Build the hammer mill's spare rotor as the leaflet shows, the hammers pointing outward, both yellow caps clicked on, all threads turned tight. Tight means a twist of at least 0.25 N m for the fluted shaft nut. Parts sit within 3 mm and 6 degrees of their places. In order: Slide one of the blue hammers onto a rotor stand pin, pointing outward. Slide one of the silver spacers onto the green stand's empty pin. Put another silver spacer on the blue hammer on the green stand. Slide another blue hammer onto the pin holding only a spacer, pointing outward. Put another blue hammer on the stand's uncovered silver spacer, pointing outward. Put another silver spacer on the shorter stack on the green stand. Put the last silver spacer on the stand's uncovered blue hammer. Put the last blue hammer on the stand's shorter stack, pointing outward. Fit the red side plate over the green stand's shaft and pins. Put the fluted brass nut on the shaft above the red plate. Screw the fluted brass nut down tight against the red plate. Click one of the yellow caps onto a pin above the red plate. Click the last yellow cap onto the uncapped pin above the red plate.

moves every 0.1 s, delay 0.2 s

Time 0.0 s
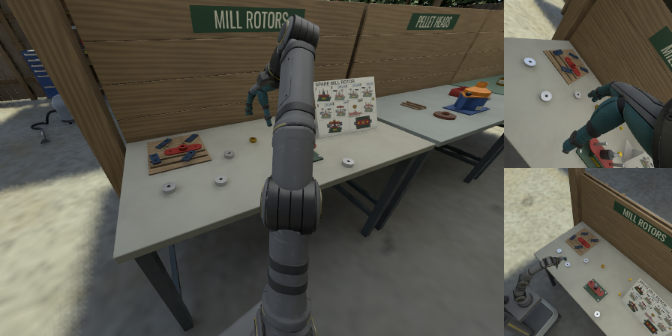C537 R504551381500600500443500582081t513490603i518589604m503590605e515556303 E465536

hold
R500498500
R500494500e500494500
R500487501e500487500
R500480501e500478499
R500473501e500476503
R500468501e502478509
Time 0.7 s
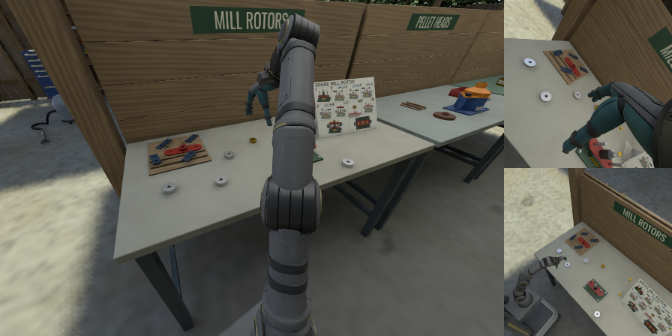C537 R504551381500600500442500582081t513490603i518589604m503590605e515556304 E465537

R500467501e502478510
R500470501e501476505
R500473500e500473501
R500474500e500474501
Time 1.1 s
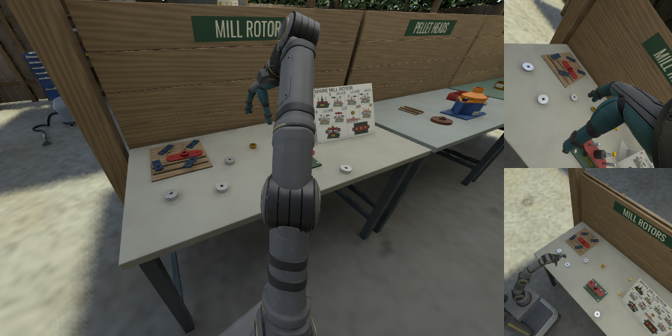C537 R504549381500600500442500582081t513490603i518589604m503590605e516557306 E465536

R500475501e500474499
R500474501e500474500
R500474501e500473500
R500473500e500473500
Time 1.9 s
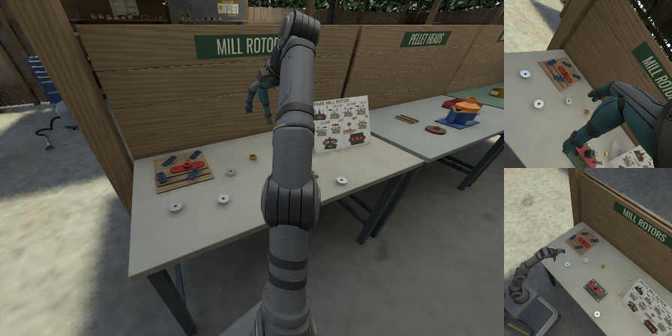C537 R504549381500600500442500582081t513490603i518589604m503590605e516557306 E465536

R500474501e500473499
R500475500e499472496
R500479500e498469490
R499485500e498474490
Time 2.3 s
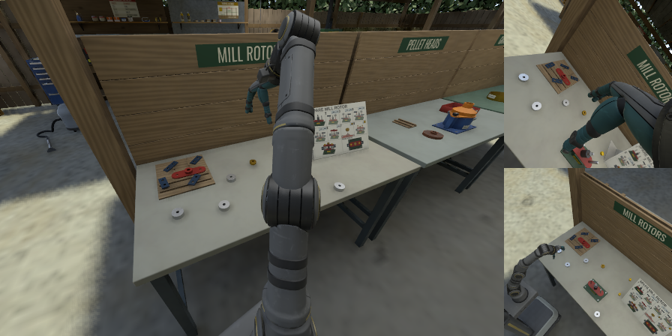C537 R504549381500600500442500582081t513490603i518589604m503590605e516557306 E465536

Re499484493
hold
R500499501
hold
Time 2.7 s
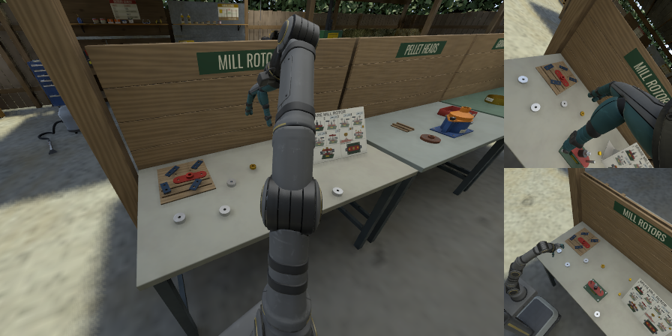C537 R504551381500600500443500582081t513490603i518589604m503590605e515555303 E465536

hold
hold
E503501
E521509
E552522
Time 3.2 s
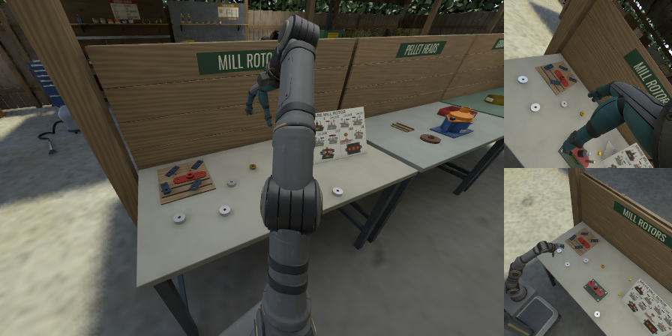C537 R504551381500600500443500582081t513490603i518589604m503590605e515556304 E465536

E583535
E601542
E596540
E571529
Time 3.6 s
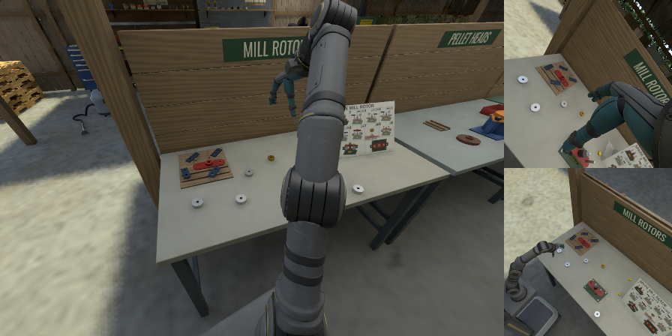C540 R528549380500600500456500590081t513490603i518589604m503590605e527554301 E474540

hold
hold
hold
hold
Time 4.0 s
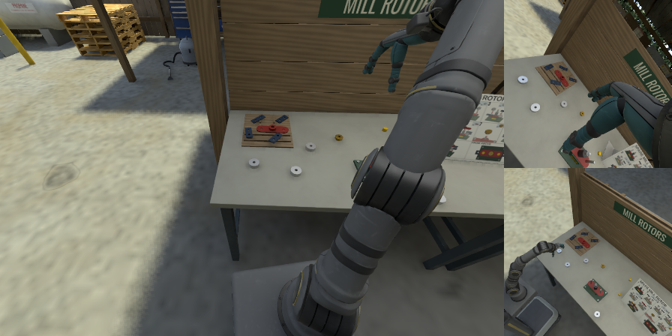C548 R576546364500600500488500599081t513490603i518589604m503590605e549551290 E493548

hold
hold
R495504501501497500500t500501500i500499500m500499500
R488509501503494500500t500506501i500494501m500493500
R476519502507487501500t500511501i500488501m500488500
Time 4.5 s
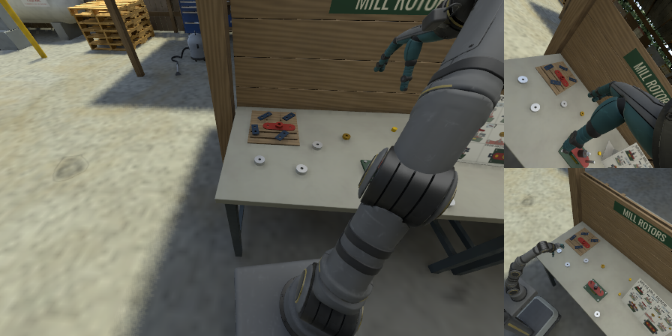C549 R579546362500600500490500599081t513490603i518589604m503590605e550551289 E494549

R465529502511481501500t500515501i500486501m500488500
R455538502514475503500t500513500i500488500m500488500
R448544502515471504500t500508500i500495500
R445547502515469505500t500509500i500495500
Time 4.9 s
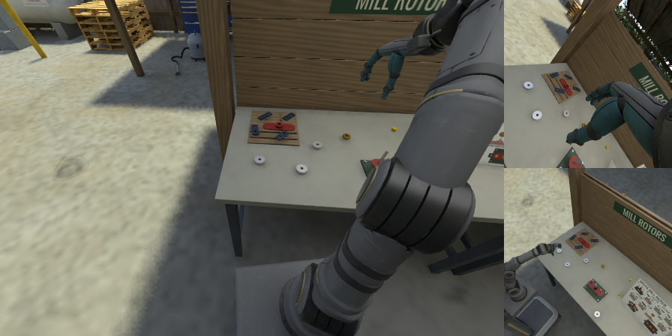C549 R571553363499600509474491596062t513502605i518576606m503578605e545547280 E494549

R444549502515469507500t500503500i500499500
R445549501515469508500t500503500m500499500
R445549501515468510500t501514498i500491499m500494499
R446549501514468511500t500501500i500498500m500498500
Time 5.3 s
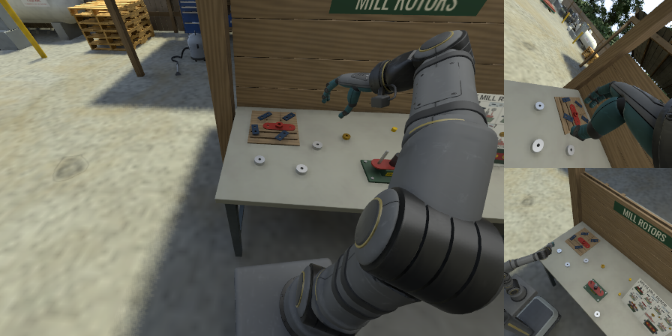C549 R552569364487596524444472578048t513510605i518571606m503572605e539545267 E494549

R447548501512468512500t500505500i500496500m500497500
R451545500511470512500t499493500i500502500
R456540500509473511500t500495500m500499500
R466530500507479509500
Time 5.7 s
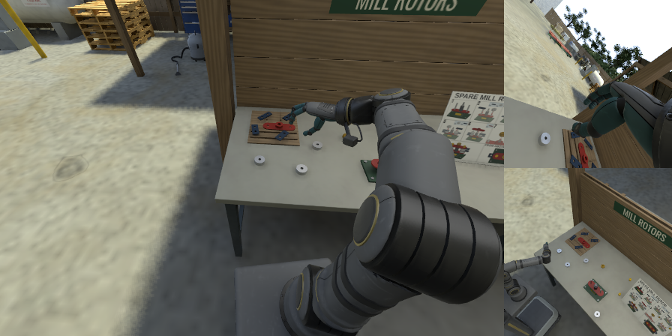C549 R532585364464589530425454547039t513515604i518567605m503568605e539545269 E494549

R477521500504486506500i500501500
R488511500502492503500
hold
hold
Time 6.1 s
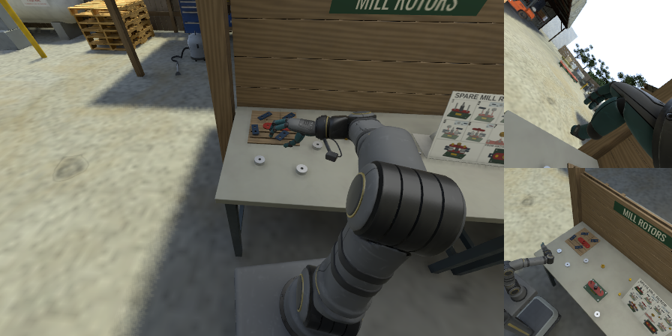C549 R520595364449582526421443524044t513511604i518568605m504568605e541546278 E494549

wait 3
R501499501
hold
hold
R501500501
hold
hold
B500501499
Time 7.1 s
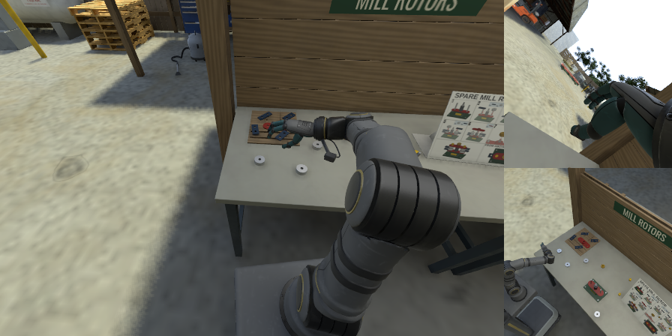C549 R520596364448582525421443523045t513511604i518568605m503568605e541547280 E494549

B500504496
B501509492
B502514487
B502519483
B502523478
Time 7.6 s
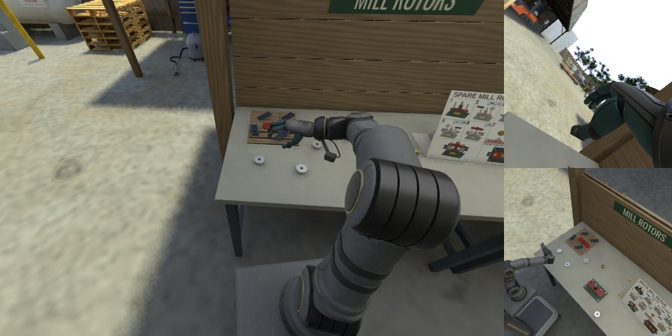C549 R520596364448582525421443523045t513511604i518568605m504568605e540547280 E494549

B503528473
B504533469
B504537465
B505541461
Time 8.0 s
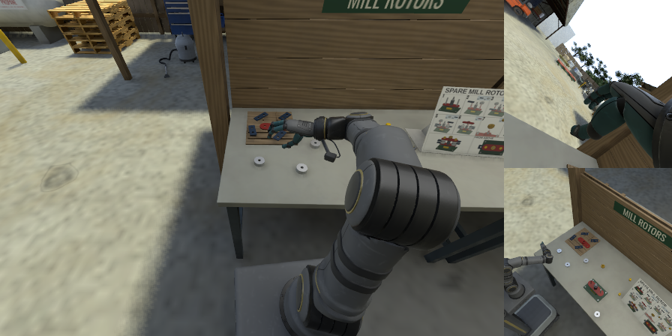C549 R520596364448582525421443523045t513511604i518568605m504568605e541547280 E494549

B506545457
B506550454
B507553450
B507557446
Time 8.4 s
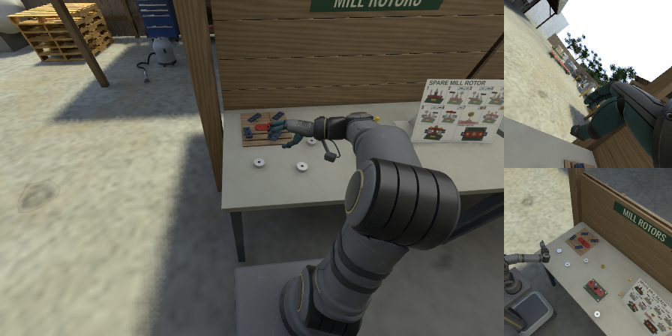C549 R520596364448582525421443523045t513511604i518568605m504568605e541547280 E494549

B508560443
B509563440
B510566438
B510568435
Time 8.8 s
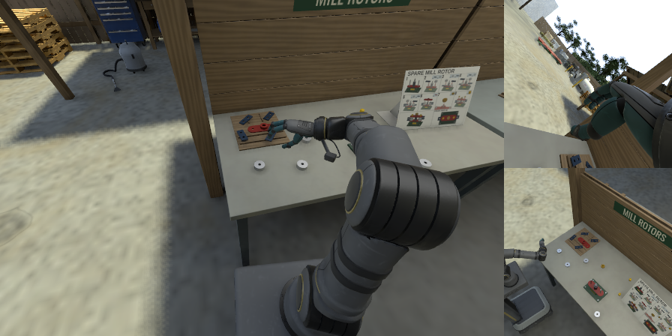C549 R520596364448582525421443523045t513511604i518568605m504568605e541547280 E494549

B510571433
B511573431
B511575429
B512576427
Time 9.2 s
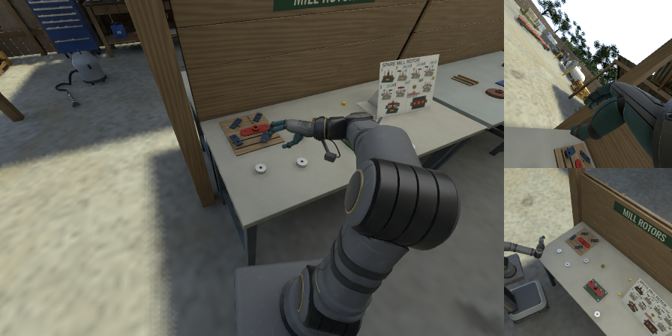C549 R520596364448582525421443523045t513511604i518568605m504568605e541547280 E494549

B512578426
B512579426
B512579425
B512579424
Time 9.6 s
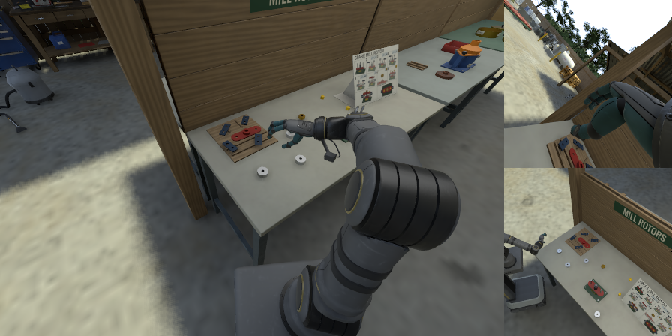C549 R520596364448582525421443523045t513511604i518568605m504568605e541547280 E494549

B512580424
B512580425
B512579425
B512578426
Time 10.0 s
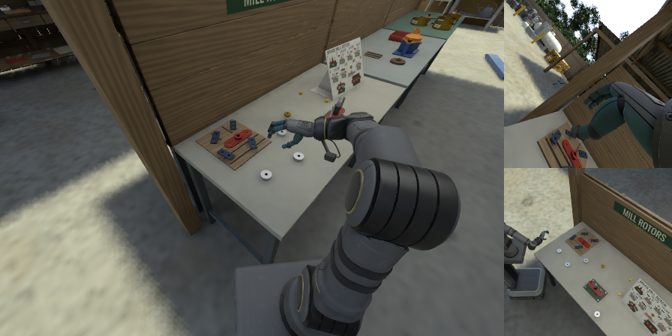C549 R520596364448582525421443523045t513511604i518568605m504568605e541547280 E494549

B512577427
B512576428
B511574429
B511572431
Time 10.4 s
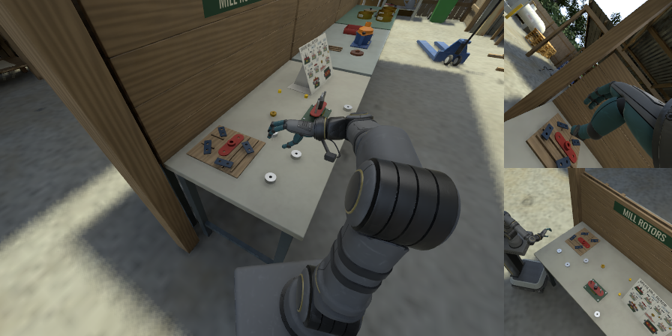C549 R520596364448582525421443523045t513511604i518568605m504568605e541547280 E494549

B510570434
B510567436
B509565439
B509562442
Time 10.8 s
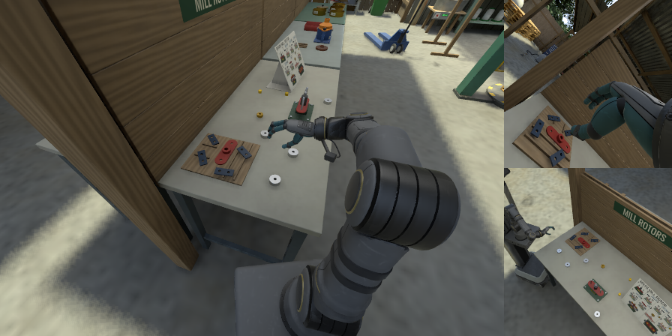C549 R520596364448582525421443523045t513511604i518568605m504568605e541547280 E494549

B508559445
B507555447
B506551451
B506547455
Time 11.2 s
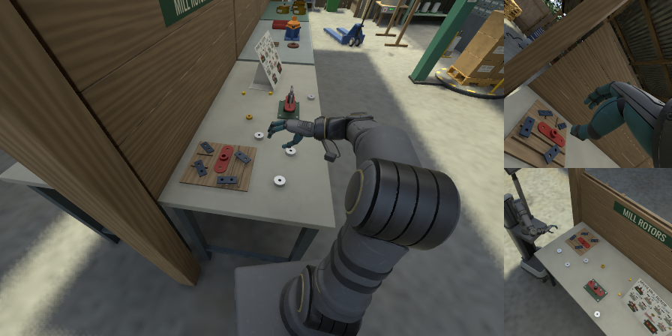C549 R520596364448582525421443523045t513511604i518568605m504568605e541547280 E494549

B506543459
B505539463
B504535467
B503531471
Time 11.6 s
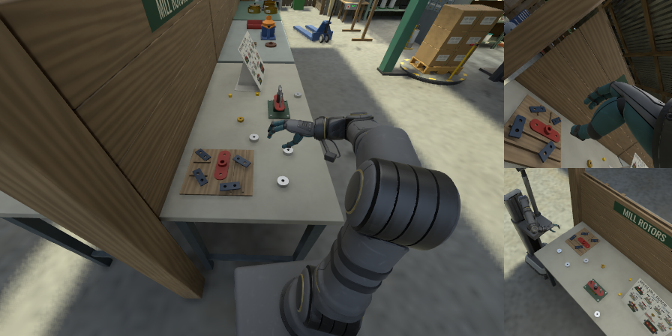C549 R520596364448582525421443523045t513511604i518568605m504568605e541547280 E494549

B503526475
B502521480
B502517484
B501512489
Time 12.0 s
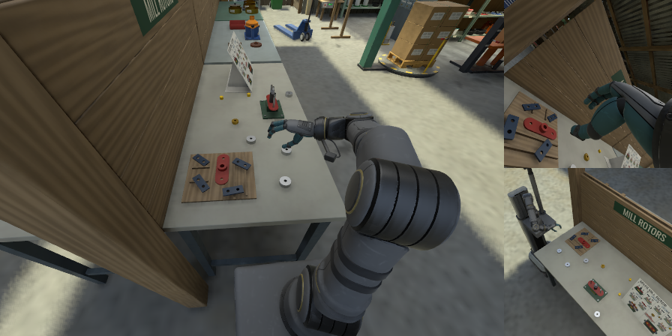C549 R520596364448582525421443523045t513511604i518568605m504568605e541547280 E494549

B501507494
hold
hold
hold
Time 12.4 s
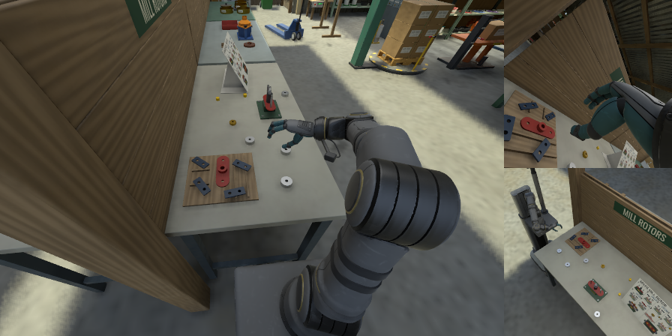C549 R520596364448582525421443523045t513511604i518568605m504568605e541547280 E494549

hold
hold
R494504501500497498500
R486510502499494496500
R470520503499487491500
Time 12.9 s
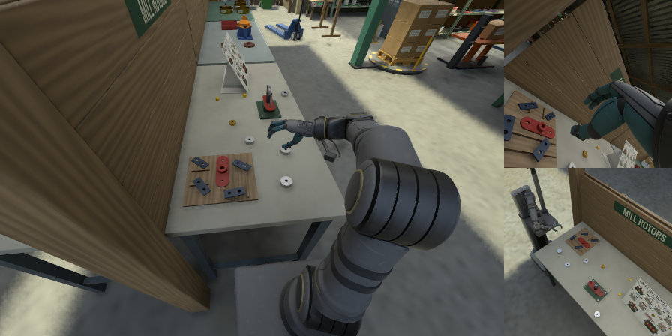C549 R520596364448582525421443523045t513511604i518568605m504568605e541547280 E494549

R457530503499481487500
R444538503500476483500
R436543503501473481500
R432545502502472480500
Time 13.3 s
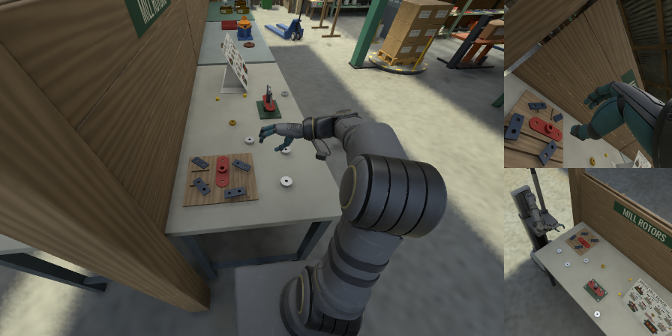C549 R512602365453586518414450513045t513511604i518568605m504568605e540548284 E494549

R431546500504471480500
R431546499506472480500
R431546497508472481500
R431545495510472482500
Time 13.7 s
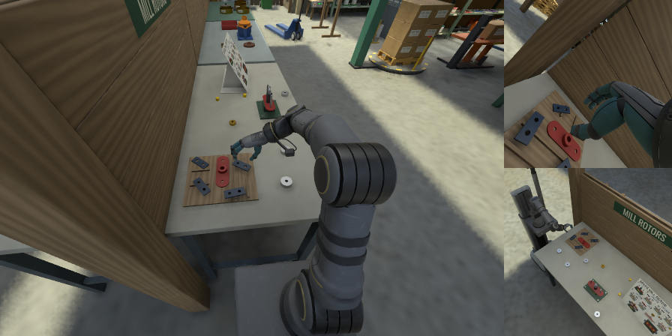C549 R490617365470595507406471482045t513511604i518568605m504568605e535553296 E494549

R433545494511473484500
R437543493511475486500
R444541494511478488500
R457535496509483491500
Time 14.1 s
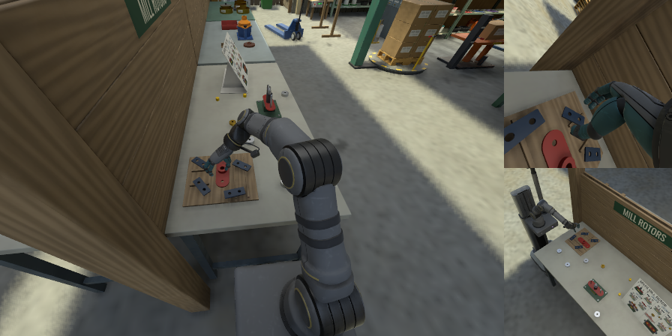C549 R467633363489599510414495450045t513511604i518568605m504568605e523562307 E494549

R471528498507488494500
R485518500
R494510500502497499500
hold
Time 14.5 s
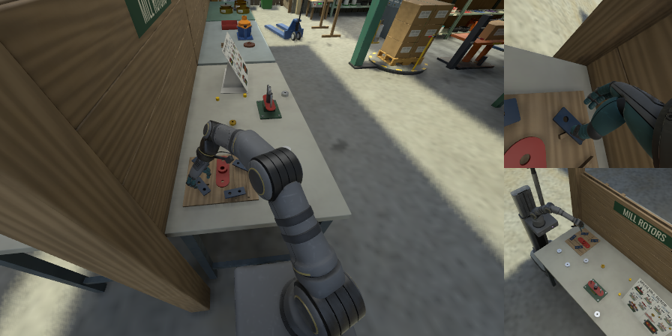C549 R451646362498598519428511432045t513511604i518568605m503568605e511573311 E494549

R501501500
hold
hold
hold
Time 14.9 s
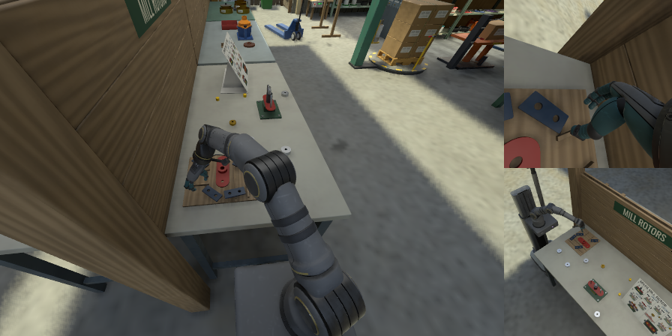C549 R449649362498598521430514430045t513511604i518568605m504568605e509575312 E494549

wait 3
R503495500499503500500
R505491499499507500500
R508485499499514500500e505482488
R511481499498521501500e508476484
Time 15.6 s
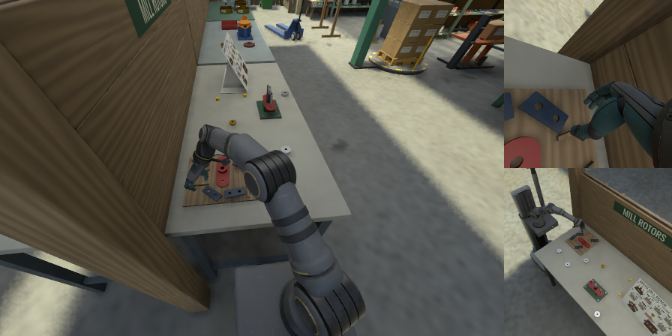C549 R449649362498598521429513431045t513511604i518568605m504568605e509574312 E494549

R514479499497528501500
R517480500497532501500
R518483499497534501500
R518486499497535501500
